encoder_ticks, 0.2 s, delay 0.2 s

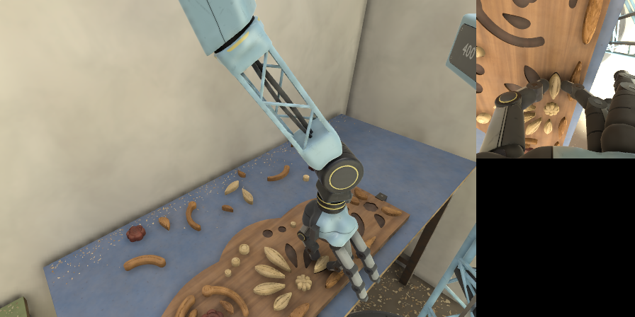R joints -3 82 -10 134 -20 -35 -129, 312 -48 51, -5 3 -100, -83 55 6, 20, tips 0 -24 176, 30 111 168, 0 19 178, -30 111 167. Torso joints 851. Base. Camera 404 424 661, 19 -80 -56, -98 -21 -4
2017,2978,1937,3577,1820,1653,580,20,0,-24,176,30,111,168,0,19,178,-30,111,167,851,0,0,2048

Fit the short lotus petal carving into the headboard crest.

2016,2982,1937,3573,1821,1652,580,5,0,-21,175,30,111,168,0,16,177,-30,111,167,851,0,0,2048
